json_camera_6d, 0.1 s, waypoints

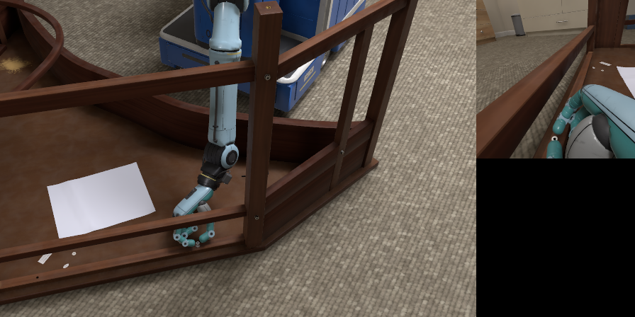R -112 237 1485, 19 97 15, -94 23 -26, 5, tips 20 39 127, 22 70 130, 8 54 74, -12 51 67, -26 50 61. Camera 1287, 2 -69 -72
{"arm": {"position": [-0.112, 0.237, 1.485], "rotation": [0.281, 0.087, -0.956, -0.940, 0.226, -0.256], "gripper": 0.005, "thumb": [0.020, 0.039, 0.127], "index": [0.022, 0.070, 0.130], "middle": [0.008, 0.054, 0.074], "ring": [-0.012, 0.051, 0.067], "little": [-0.026, 0.050, 0.061]}}

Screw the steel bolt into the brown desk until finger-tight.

{"arm": {"position": [-0.111, 0.238, 1.485], "rotation": [0.500, -0.005, -0.866, -0.773, 0.448, -0.449], "gripper": 0.004, "thumb": [0.021, 0.040, 0.128], "index": [0.021, 0.071, 0.129], "middle": [0.008, 0.052, 0.085], "ring": [-0.012, 0.050, 0.073], "little": [-0.025, 0.047, 0.068]}}
